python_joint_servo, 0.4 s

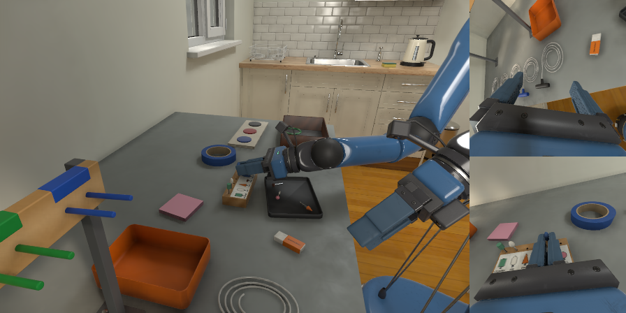R joints -30 20 76 -56 -44 -120, 705 -5 46, 94 -12 -32, -13 -99 0, 9. L joints 16 -3 139 0 -87 121, 496 336 138, 72 20 -66, -41 -65 -64, 94. Torso joints 635. Camera 642 657 409, 11 -89 -44, -99 -13 0
right.servo_j([-0.521, 0.348, 1.328, -0.969, -0.772, -2.095])
right.gripper.move(0.009)
left.servo_j([0.284, -0.051, 2.421, 0.006, -1.524, 2.108])
left.gripper.move(0.094)
torso.move(0.635)

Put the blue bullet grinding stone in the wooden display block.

right.servo_j([-0.521, 0.348, 1.316, -0.980, -0.765, -2.078])
right.gripper.move(0.014)
